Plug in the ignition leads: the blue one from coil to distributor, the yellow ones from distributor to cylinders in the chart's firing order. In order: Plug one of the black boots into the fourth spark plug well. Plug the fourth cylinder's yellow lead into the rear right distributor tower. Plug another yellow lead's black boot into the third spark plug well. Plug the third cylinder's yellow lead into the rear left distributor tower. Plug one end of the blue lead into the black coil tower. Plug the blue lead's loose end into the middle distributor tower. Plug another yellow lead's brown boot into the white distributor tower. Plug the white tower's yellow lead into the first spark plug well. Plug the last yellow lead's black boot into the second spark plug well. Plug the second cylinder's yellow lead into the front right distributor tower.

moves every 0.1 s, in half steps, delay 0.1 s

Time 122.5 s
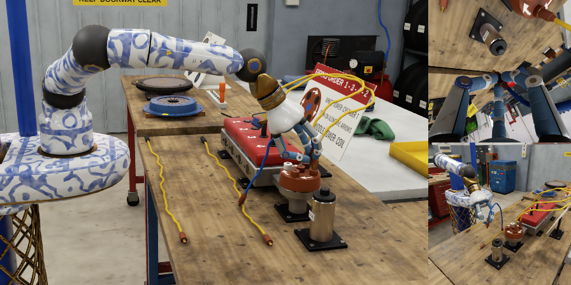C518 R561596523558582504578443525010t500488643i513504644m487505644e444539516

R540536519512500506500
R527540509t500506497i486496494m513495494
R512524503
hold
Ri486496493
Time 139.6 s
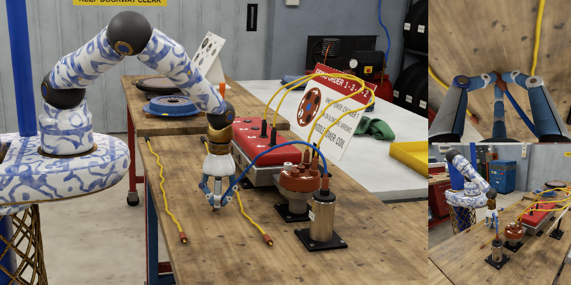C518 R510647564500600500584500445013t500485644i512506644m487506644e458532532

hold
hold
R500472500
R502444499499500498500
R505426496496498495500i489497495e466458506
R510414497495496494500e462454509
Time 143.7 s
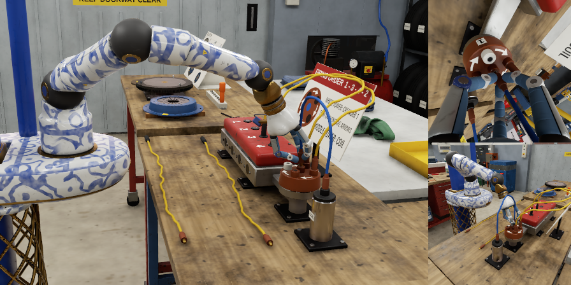C518 R563612565549587509584450520012t500487643i512507644m487508644e460536530

hold
Ri487497493m513496493
R502502499t500504498i486497493m514496493
R502504499
R502506499
R501508502498500501500
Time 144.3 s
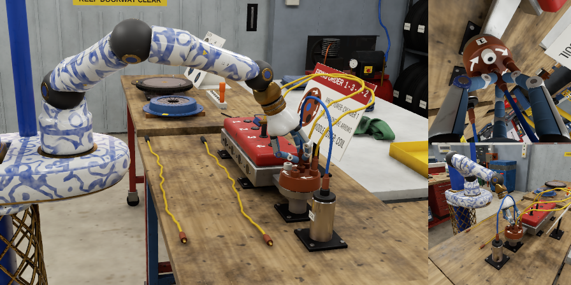C518 R563612565549587509584450520012t500487643i512507644m487507644e460536530

R501508502496500501500
R501508502493500501500i486496493
R502508499502500503500
R504508495513500507500
R505506496508500507500t500503499
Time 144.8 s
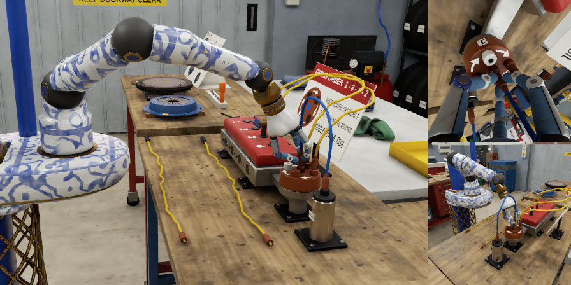C518 R563613565548587508585451521012t500487643i512508644m487508644e460536531

R504506502494500505500
R501506502493500498500
R497506500500500490500
R496506498
hold
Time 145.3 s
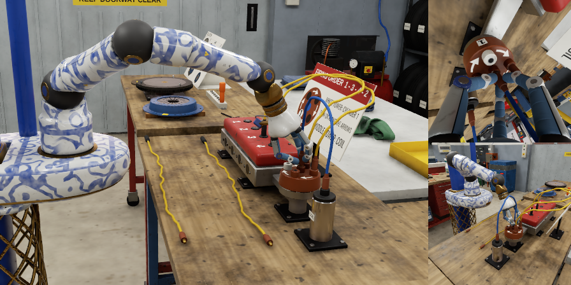C518 R563613565548587509585451520012t500487643i512508644m487508644e460536531

R501506502500500500500m515496493
hold
Rm515496492
R502504499t500502500i491497496m509497496
R500502500t500501500i498499500m502499500
R502496499500500503500t500499500i501500500m499500500
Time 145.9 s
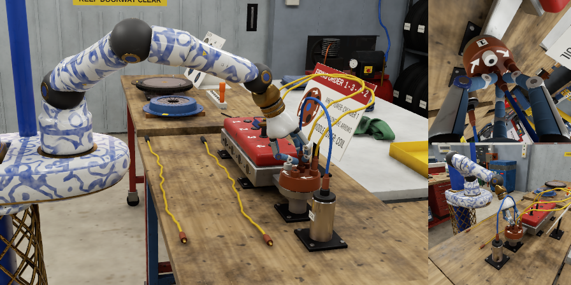C518 R563613565550586509584449520012t500487643i512508644m487508644e460535531

R506488498497500512500t500498500i501501500m499501500
R509480498496500521500
R508476501496500524500e532518526
R508476501494500525500t500501499i499500499
R510480500494500522500m501500500
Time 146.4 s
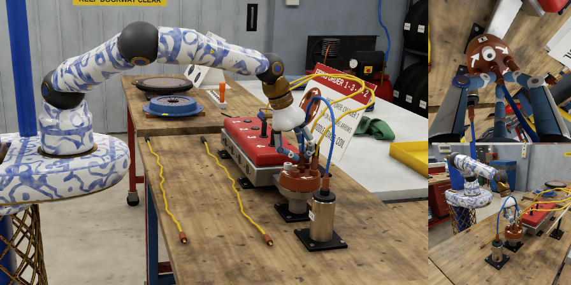C518 R563610565538592508590461521017t500484644i514509645m486509644e464538534

R508484501495500516500
R503490500497502510500t500499500i501500500m500499500
Rt500496502i504501502m497501501
Rt500495503i505502502m496501502
Rt500498503i501500502m500500502
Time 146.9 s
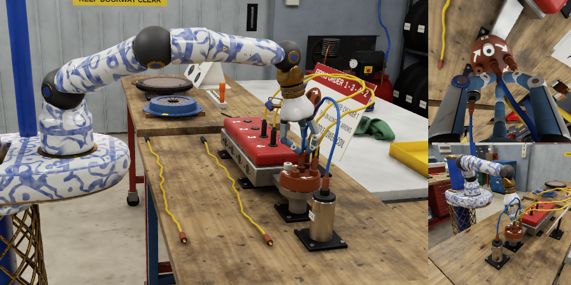C518 R564606565525597505594474522017t500484644i514509644m486509644e470540541

Rt500501502i499499502
Rt500504501i498499501m503498501
Rt500505500i496498500m504498500
Rt500505500i495497500m504497500
Rt500505500m504497500
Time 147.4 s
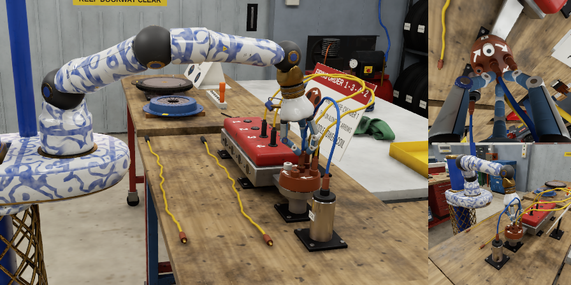C518 R564606565526597505594474522016t500485647i515508647m486508647e470540541

Ri495497500m504498500
Rt500507497i492495496m508496496
R497504500t500508496i491495495m508496496
R492512499
R490520497i492494496m504497498
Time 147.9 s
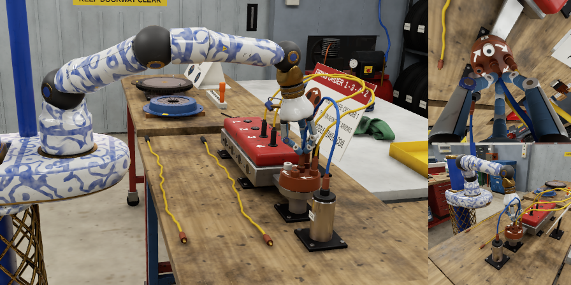C518 R564607565526597505594474522005t500489647i510507647m493504645e470540541

R493530498t500507497i491493495m505496497
R499540498t500508497i490492495m506495497
R502546499t500508497i489491494m507495497
R502550499t500507497i488489493m508493496
R498542501500498503500t500506498i488486492m510491494
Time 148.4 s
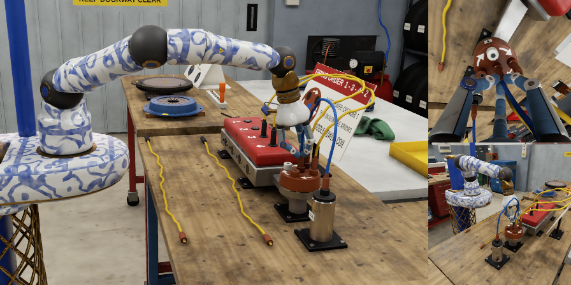C518 R562610564527596505594473521005t500494644i509512647m493507645e469540539

Rt500505498i487484491m512490492
R507538499t500505498i486482490m513489491
R510536500
R512536503t500506498i484481489m515488491
R511536507t500508497i483481488m516488490
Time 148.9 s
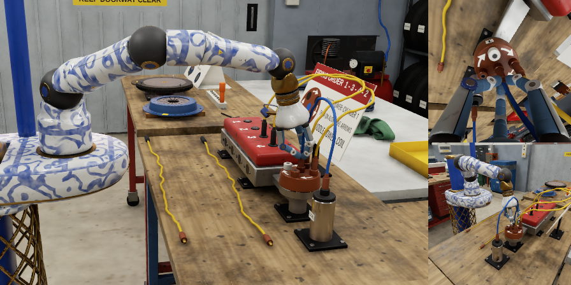C518 R562611564527596505594473522005t500496642i508514647m492507645e469540539

R507538509i482481487m517488489
R506538511t500510496i481480486m518487488
Rt500510495i480480485m519487487
Rt500511495i480479484m520486486
Rt500511494i479478483m521486485
Rt500512494i478478483m521485484
R505532509t500513493i477477481m522484483
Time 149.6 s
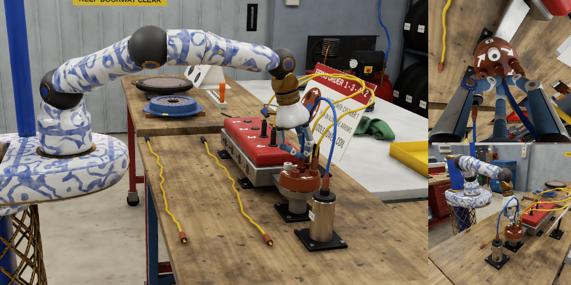C518 R562611564527596505594473522004t500496642i508514646m492507645e469540539

R503520508i476477481m523484483e505512496
R502510503t500514492i475476480m524484482
R498500501t500515491i475476479m525484481
R497494500t500517490i474476477m526484479
Rt500517490i474477478m525485480
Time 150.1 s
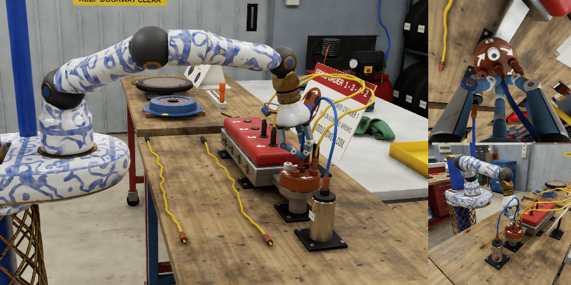C518 R562610564526597505594474522003t500495643i508512647m493505645e469540539

Rt500515490i474481479m524486481
Rt500505496i485487488m513493490
Rt500490501i502497497m496502498
Rt500483503i510502500m488507501
R497496500t500482503i511502500m487509502
Rt500490502i511501500
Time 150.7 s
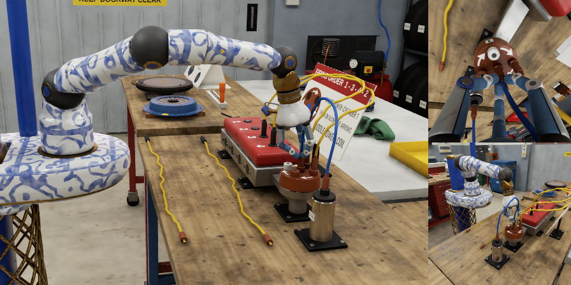C518 R562610564525597505594474522013t500486645i511512646m489506644e469540539

Ri505499500m496503501
Rt500501500
Rt500501500
Ri499499500
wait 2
R485482497
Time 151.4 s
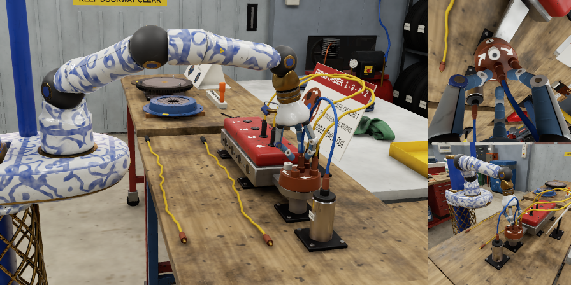C518 R562609564526597505594474522031t500477647i520512646m479512647e469540539

R467462493
R449444489
R439436486497498502500e446452476
R435444482491488507500e452458484
R437458478486480511500e462464494
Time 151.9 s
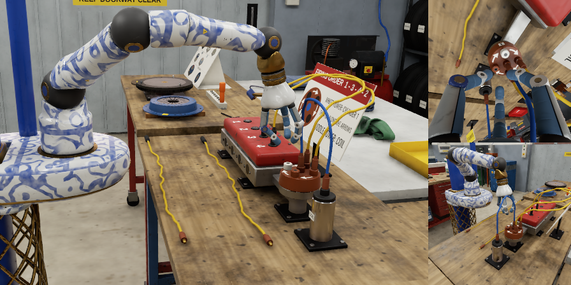C518 R550597562525597503594475525031t500477647i520511646m480512647e459530534

R446472479483476513500e473474501
R453480478481474515500e482480503
R456484479478474514500e484480505
R454484477478472514500
R454486480478472514500
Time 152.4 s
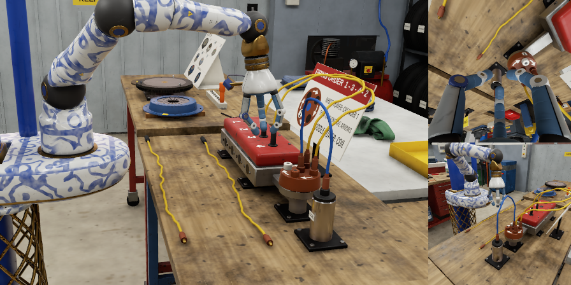C518 R535590555515598490587492549031t500477647i520511646m480512647e451522534

R454490480480474513500
R454494480480474513500
R454498480478474514500
R456504479478474514500e483488501
R457510480481474515500e482490496
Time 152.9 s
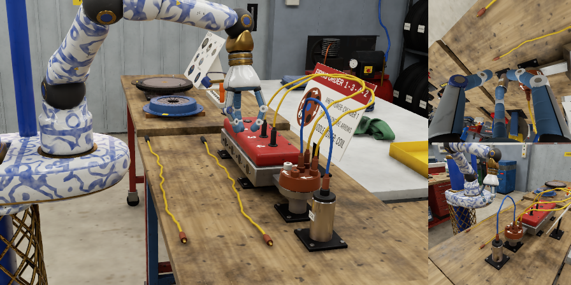C518 R522588549507596473571514569031t500477647i520511646m480512647e444516536

R454518480481474515500e482488499
R455522481480474513500e483488501
R455528481480474513500e484490502
R455534481480474513500e487492503
R455538481480474513500e490494500
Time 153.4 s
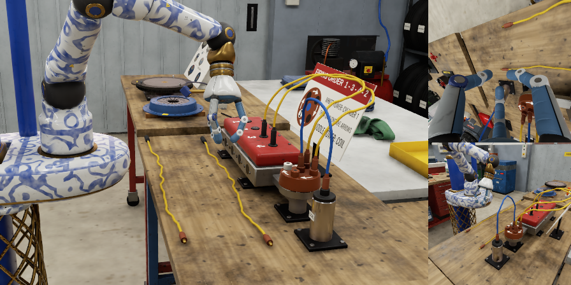C518 R509594543504590457548536580031t500477647i520511646m480512647e439513535

R455544481480474513500e494498499
R457550480480474513500e500502500
R455552481480474513500e504504499
R455552481480474513500e510506497
R455554481481474512500e515510496
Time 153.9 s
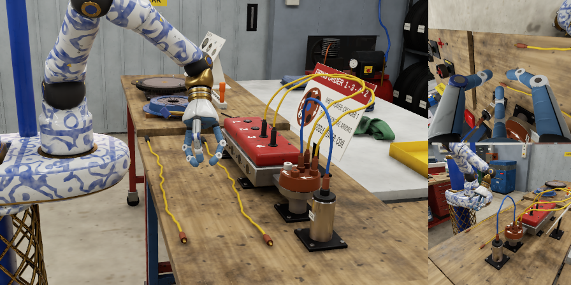C518 R497607538507580441522557579031t500477647i520511646m480512647e438512535

R457554483481474512500e519514495
R455552481480474513500e525520493
R455554481480474513500e531528491
R457556483481474512500e537536489
R465562487485480509500e546552485
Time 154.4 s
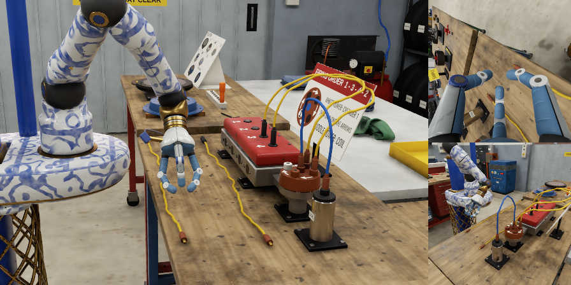C518 R485622532514569429494572569031t500477647i520511646m480512647e444517533

R474568490488486507500e555566483
R486564495494492505500e549564485
R494552499e536552487
R498530501
hold
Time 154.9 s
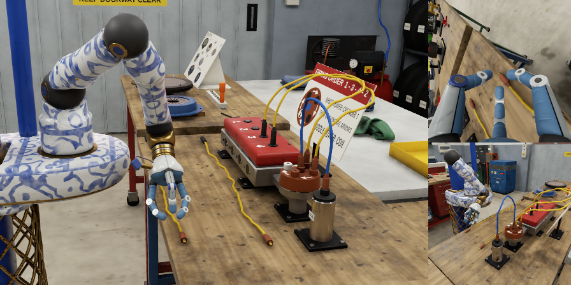C518 R481638530518564425485577562030t500477647i520511646m480512647e456533529

hold
hold
R517512492500502500500
R532524486
R533530487500502500500
R525534490
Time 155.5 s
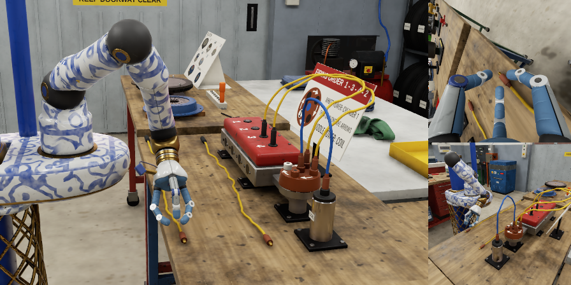C518 R484642528517564425485577562030t500477647i520511646m480512647e458536529

R515532496502502499500
R504528499e511530494
R500526500e508530491
R500524500
R499516498
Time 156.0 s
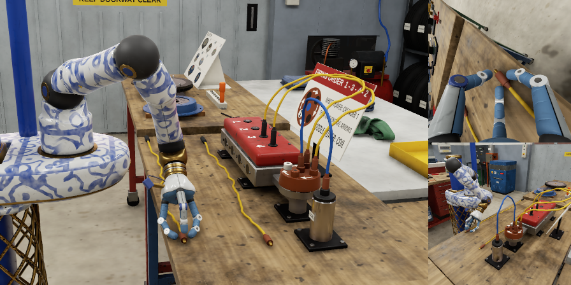C518 R488650527516564425487577563029t500477647i520509646m480509646e462544528

Rt500501500m500505502
Rt500504499i496504500m505504500
Rt500509497i491501498m510501497
R500508497t500513495i485497495m516497494
Rt500511495i487498495
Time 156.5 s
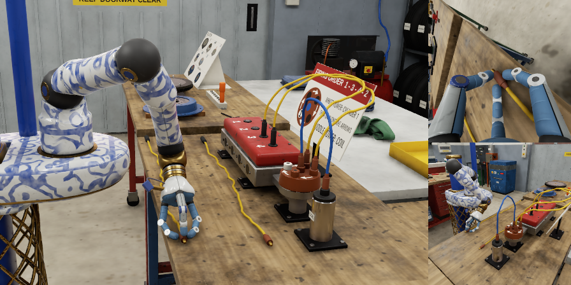C518 R487651527516564425487577563022t500479646i517504644m482504644e463546528

Ri489499496
Ri489499496m511499496
hold
Rt500507497
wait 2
R502476499
R503448500
R512434506506506495500t500503499i488497494m513496494e464438503
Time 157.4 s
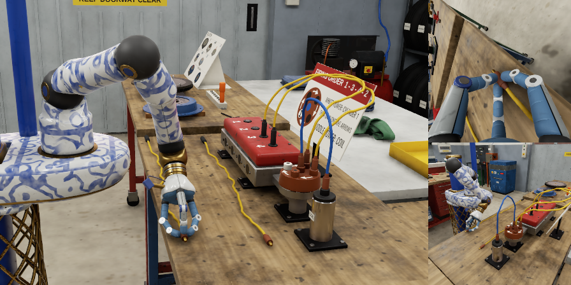C518 R488648527516564425487576563011t500488643i513504644m487504644e462544528

R524436514515514491500i487496493m513496493e456440499
R532450518521520488500e463454501
R537464522522522486500t500502499e472472496
R540470525523522484500i487497493e478482494
R540470525525522486500e478484494
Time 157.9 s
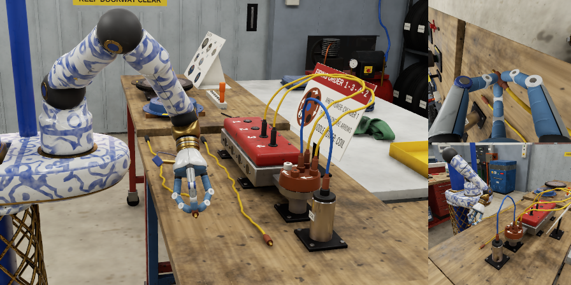C518 R495634532513575435505565576010t500488643i513504644m487504644e453530528

R538470523525522486500i486497493m513496493e479488493
R538470523523522484500t500501500e481490492
R538470523525522483500
R538472523526522485500m514497493
R538472523525522486500
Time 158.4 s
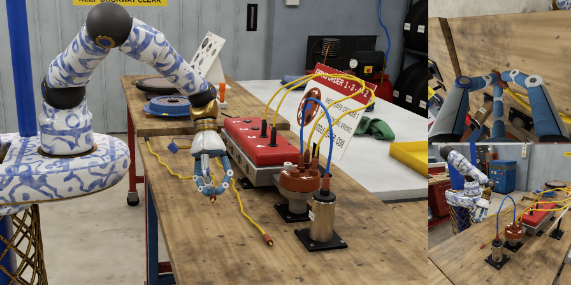C518 R506626539512586451531543585011t500488643i513504644m487504644e448527527

R538472523523522484500
R538472523523522484500e490506487
R538470523525522483500e491510485
R538470523526522485500i485498492m514496492
R536472523526522485500
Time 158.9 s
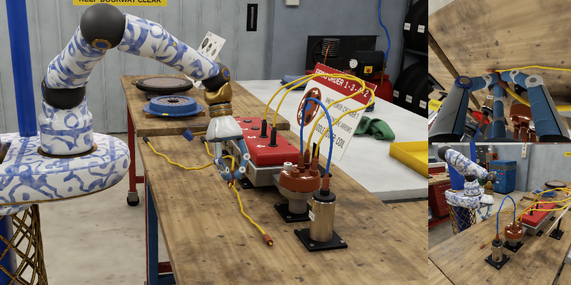C518 R517618547517594469554517582010t500488643i514504644m487505644e445527524

R537472525523522484500
R537472525523522484500
R537472525526522485500t500500501i484498492
R537472525526522485500e497512490
R537472525525522483500e500512490
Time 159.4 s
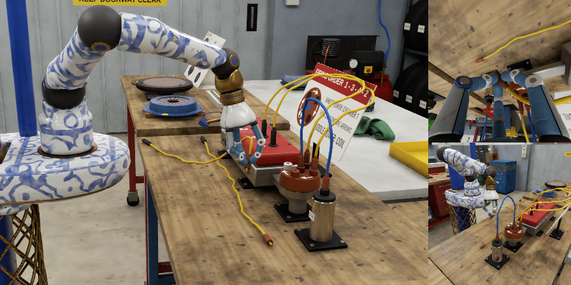C518 R528610554526596487571490570010t500488644i513504644m487504643e444528523

R537472525525522483500e498510491
R536472523523522484500i484499492
R537472525523522484500t500500499
R536472527526522485500
R537472525526522485500
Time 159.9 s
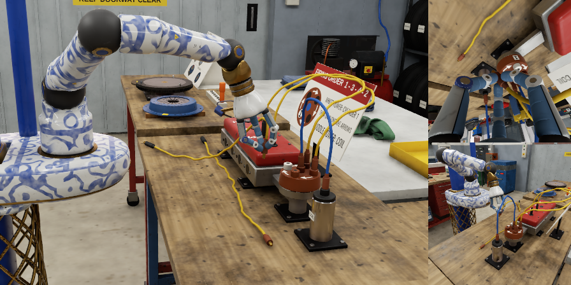C518 R539603561539592501581465548011t500488644i513504644m487504643e444530521

R537472525525522483500
R537476525525522483500i483499491e505508496
R538494523522518486500e513516497
R539516521517514489500e522520503
R535532516
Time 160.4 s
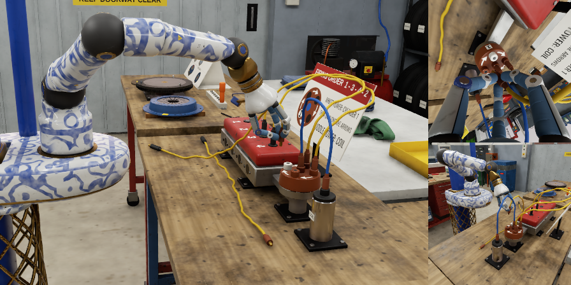C518 R550598568553584511581446522011t500487643i513504643m487504643e446532521

R525538509503502498500
R512524503m515497492
Ri483500491
hold
hold
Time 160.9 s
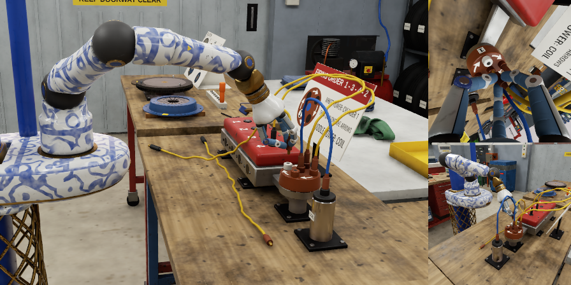C518 R554604570555583512581444518011t500487643i513504643m487504643e451536522

R500508500504500499500
R498514501508500497500
R497518500509500495500t500500501
R498518501510500497500
R498520501i482500491
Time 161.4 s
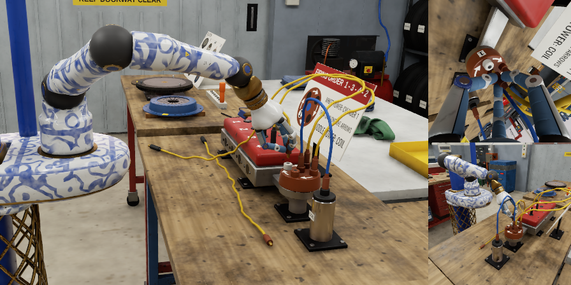C518 R554607570557581517579441515011t500487644i513504643m487504643e450538520

R500520500504500499500
R500514500
R499512498i483499491
hold
Rm515497492
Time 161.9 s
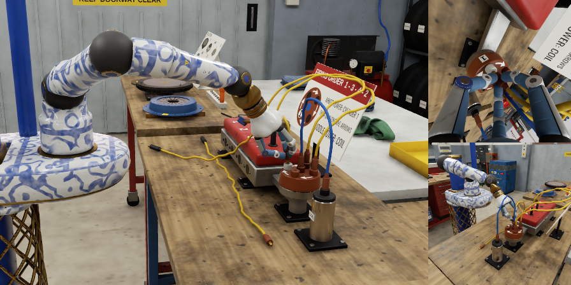C518 R554611570557580519579440513011t500487644i513504643m487505643e450541519

hold
hold
R501504502t500501499i482498490m517495491
R503504500
R503506500m516496491e503510498
R501510502
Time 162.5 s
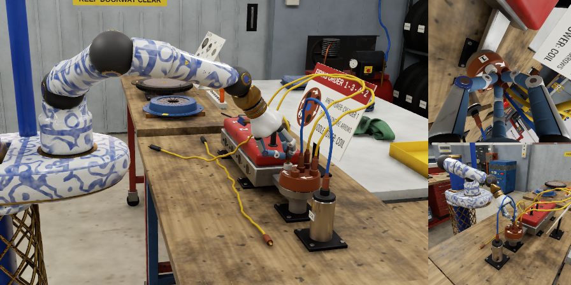C518 R554612570557580519579440513011t500488644i513504643m487505643e451541519

R500510503494500499500
R500510503493500498500m516495492
R503508500502500503500
R505508496513500510500
R503506498507500509500
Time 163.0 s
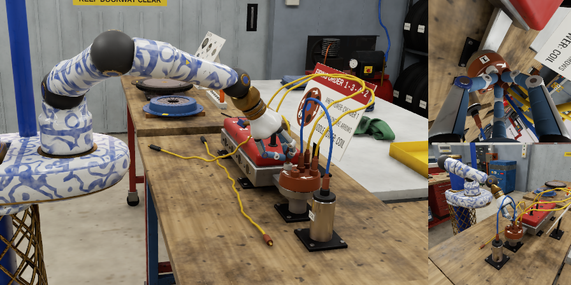C518 R555613570557580518579440514011t500488643i513505643m487506643e451541519

R501506502494500505500
R500508503495500496500
R498508501501500492500
R497506500502500493500
hold
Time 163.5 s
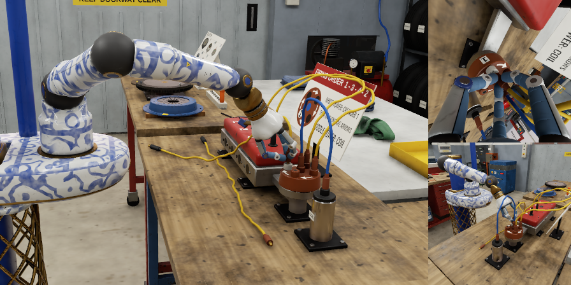C518 R555613570557580519579440513011t500488643i513505643m487506643e451542519

hold
R500502500i486498493m512496494
R500500500500500503500i495499498m504498498
R503494500496500511500t500499500i500501500m499500500
R507488499492500519500i501501500m499501500
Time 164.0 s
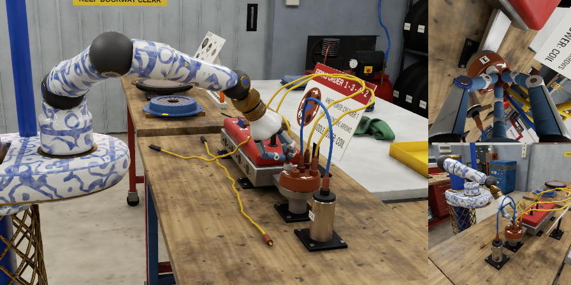C518 R554613570558579519578439513011t500488643i513505643m486506643e451541519

R508484501491500525500t500498500
R507480499491500525500t500499500
R507482499491500525500e538502533
R508484501490502526500m501500500e541506537
R508484501491502525500m502499500e543504543
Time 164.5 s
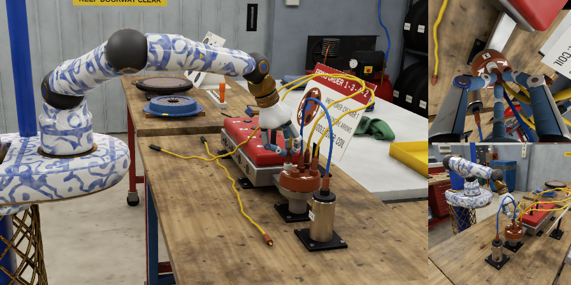C518 R556609570539591513589459517015t500486644i515505643m485506643e459541526

R507486502492500522500
R504490502494500512500
Rt500496501i500503501m498502501
Rt500494502i502505502m496505503
R500500500500500500500t500497503i502505503m497505504
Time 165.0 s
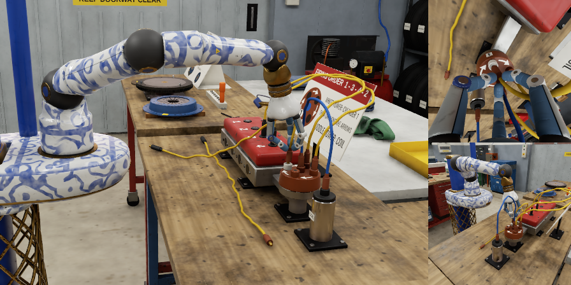C518 R556607570525597508595474519014t500485644i515505644m486506643e466541534

R500500500t500500502i499502502m500502503
Rt500503501i498500501m502499501
Rt500505500i497498500m504498500
Rt500505500i496498500m505497500
Rt500505500
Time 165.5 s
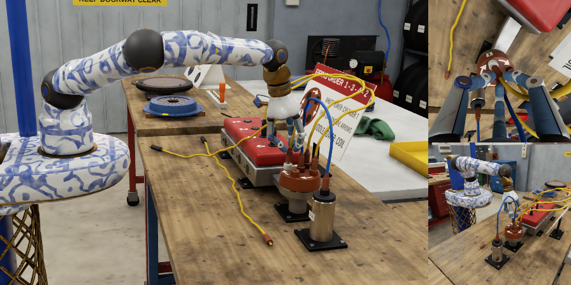C518 R556607570525597508595474519017t500484647i514508646m485508647e466541534

Rt500504500i496498500m505497500
Rt500501500i499500500m502499499
Rt500506497i493496496m509496495
Ri492496496m508496496
hold
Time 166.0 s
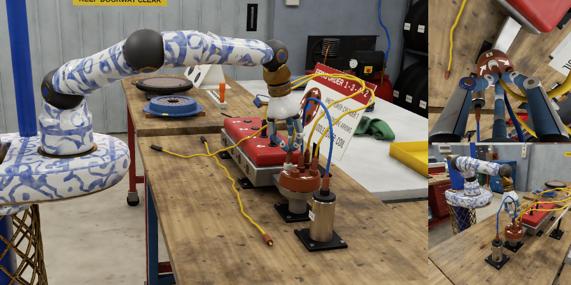C518 R556607570525597508595474519006t500489646i511506646m492505645e466541534

R495508496
R489518496
R492526496
R497536500t500505498i492495497m507496497
R502544499t500505498i491494496m508495496
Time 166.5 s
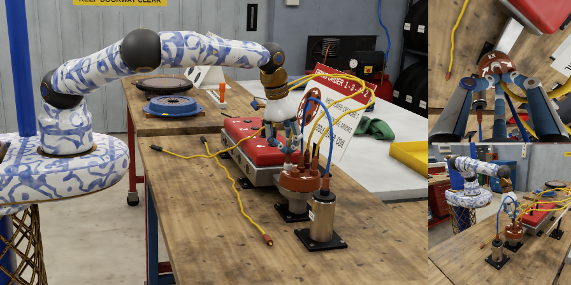C518 R555609570526596508594473519005t500492645i511507646m492505645e465541533

R502542499t500505498i490492495m509494495
R500540500t500504499i488491493m510493494
R500538500t500503499i487490492m511491493
R505536496t500503500i486488492m512490493
R510536497t500503499i485487491m513489492
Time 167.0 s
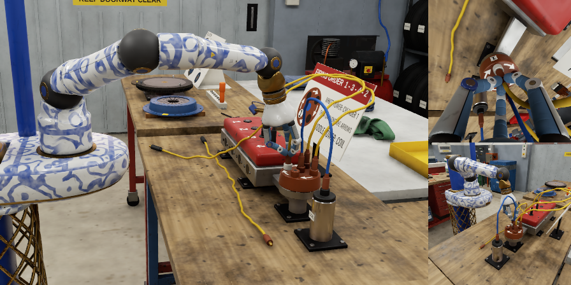C518 R554611569527596508594472519005t500497642i511511646m491508645e465541532

R513536500t500504499i484486491m514488492
R514536505t500505498i483486490m515488491
R508536507t500507498i482486489m516488490
R506536508t500508497i481486488m517488489
R505536506i480485487m518487488
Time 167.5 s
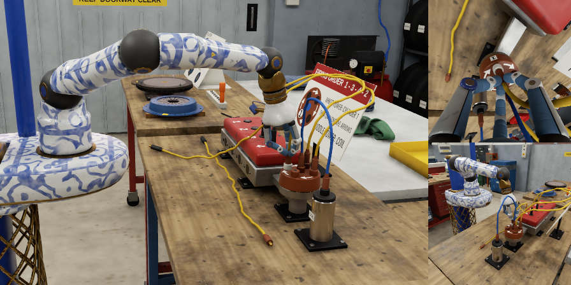C518 R554611569526596508594473519004t500496642i511510646m492508645e465542532

Rt500509496i479484486m519486487
hold
R506536508t500510495i477483484m521485485
R506534508e509522498
R504524505t500511494i475482483m523484484
R502512503t500512494i475482482m524484483
